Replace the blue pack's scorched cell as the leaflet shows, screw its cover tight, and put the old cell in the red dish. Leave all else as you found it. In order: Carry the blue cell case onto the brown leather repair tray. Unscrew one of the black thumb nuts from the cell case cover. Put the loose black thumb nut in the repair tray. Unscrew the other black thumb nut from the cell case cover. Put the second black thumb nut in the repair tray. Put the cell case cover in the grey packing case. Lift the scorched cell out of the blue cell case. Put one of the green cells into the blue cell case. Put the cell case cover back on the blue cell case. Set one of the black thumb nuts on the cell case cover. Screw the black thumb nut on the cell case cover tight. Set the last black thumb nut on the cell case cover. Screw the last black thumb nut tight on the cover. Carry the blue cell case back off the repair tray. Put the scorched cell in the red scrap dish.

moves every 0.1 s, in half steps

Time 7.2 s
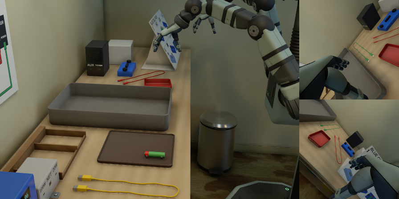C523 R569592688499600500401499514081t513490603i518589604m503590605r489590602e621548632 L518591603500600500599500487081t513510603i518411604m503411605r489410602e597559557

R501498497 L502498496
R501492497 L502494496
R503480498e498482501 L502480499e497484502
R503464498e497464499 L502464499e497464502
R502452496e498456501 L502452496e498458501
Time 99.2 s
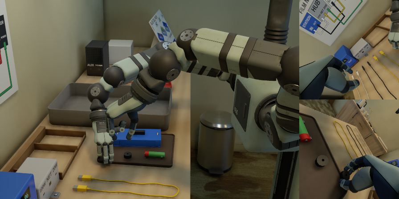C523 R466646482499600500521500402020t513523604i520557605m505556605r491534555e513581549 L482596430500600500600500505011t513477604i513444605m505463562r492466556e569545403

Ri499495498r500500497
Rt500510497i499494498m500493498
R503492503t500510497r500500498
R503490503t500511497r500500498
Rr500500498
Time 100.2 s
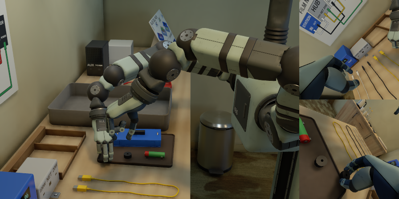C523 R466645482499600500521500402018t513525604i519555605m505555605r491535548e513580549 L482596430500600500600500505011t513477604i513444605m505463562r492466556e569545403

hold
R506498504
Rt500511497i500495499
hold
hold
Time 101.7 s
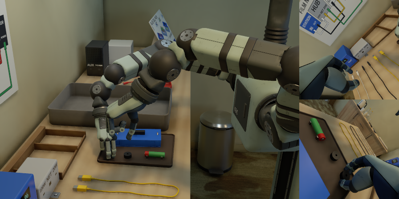C523 R467647491500600500521500402022t512522605i520556605m505556605r491536547e512581558 L482596430500600500600500505011t513477604i513444605m505463562r492466556e569545403

Rt500499500i500502500m500502500
Rt500497500i500503500m500503500
Rt500496500i500504500m500504500
Ri500502500m500502500r500499502
Ri500501500m500501500r500499504
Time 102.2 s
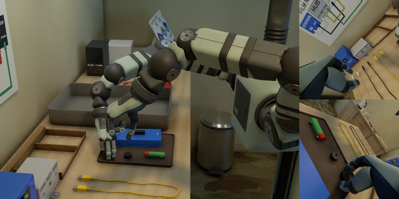C523 R467647491500600500521500402029t512519604i520560605m505560605r491535548e512581557 L482596430500600500600500505011t513477604i513444605m505463562r492466556e569545403

R503496501r500499504
R503484501r500499505
R501472502r500499504
R503462503r500499504
R503460503
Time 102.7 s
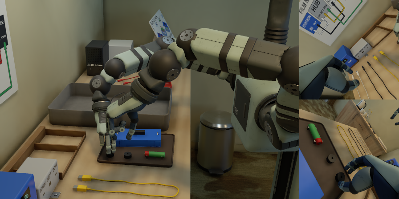C523 R468641491500600500521500402029t512518604i520560605m505560605r491534555e513578557 L482596430500600500600500505011t513477604i513444605m505463562r492466556e569545403

R503472501
R503490501
hold
hold
R504474505t500501500
R513452512500502500500
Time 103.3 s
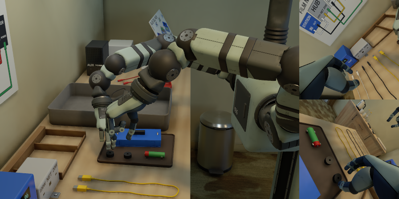C523 R467637491500600500521500402029t512518604i520560605m505560605r491533556e514575557 L482596430500600500600500505011t513477604i513444605m505463562r492466556e569545403

R538456537500510500500
R562470562500518500500
R575482578500522500500
R576494580499524498500
R566500567499520498500e540512594
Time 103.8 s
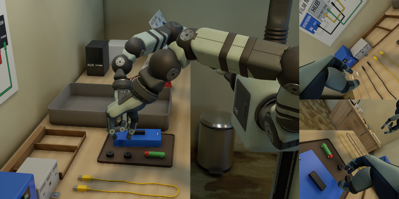C523 R483630508500600500504500400028t512519604i520560605m505560605r491533556e523570585 L482596431500600500600500505011t513477604i513444605m505463562r492466556e569545403

R553500548502514499500e532514567
R529500525502508499500e517508534
R509500507e505500509
R503500501
hold
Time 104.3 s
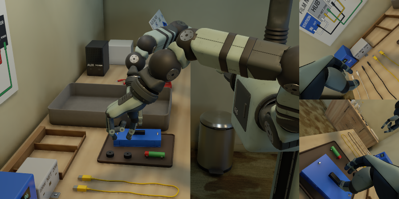C523 R489630514500600500497500400028t512519604i520560605m505560605r491533556e528572595 L482596430500600500600500505011t513477604i513444605m505463562r492466556e568545403

hold
hold
R501514502
R501530502
R501534502
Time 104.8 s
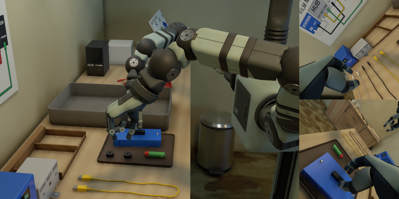C523 R489634515500600500497500400028t512519604i520560605m505560605r491533556e527573595 L482596430500600500600500505011t513477604i513444605m505463562r492466556e568545403

R501532502
R501528502
R500520500t500502500i500498500m500499500
R502510499t500505500i500495500m500496500
hold
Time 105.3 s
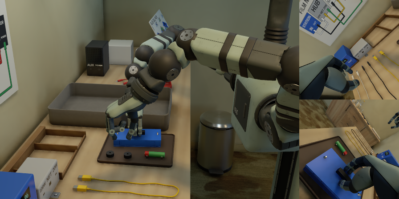C523 R489640515500600500497500400023t513522604i520557605m505558605r491533556e526576595 L482596430500600500600500505011t513477604i513444605m505463562r492466556e568545403

Rt500504500i500495500m500496500
Rt500504500i500495500m500496500
Rt500504500i500495500m500496500
Rt500504500i500495500m500496500
Rt500504500i500495500m500496500
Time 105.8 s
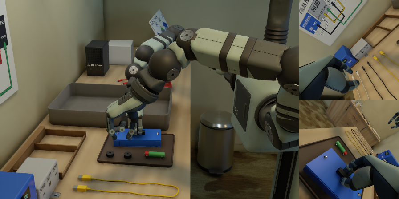C523 R489640515500600500497500400011t513527605i520550606m505552605r491533556e526576595 L482596430500600500600500505011t513477604i513444605m505463562r492466556e568545403

Rt500504500i500495500m500496500
Rt500499500i500499500m500496500
Rm500495500
Rt500506498i499496498m500499499
Rt501513496i499493498m500498498r500501498
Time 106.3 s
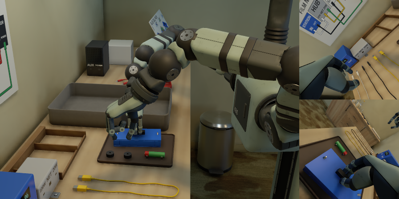C523 R489640515500600500497500400009t513527605i520548605m505549605r491533555e526576595 L482596430500600500600500505011t513477604i513444605m505463562r492466556e568545403

Rt502518494i498492497m500497497r500500497
Ri498492497m500495497
R503494501i498491497r500500498
R503490501m500495498r500500498
R502486499r500500498
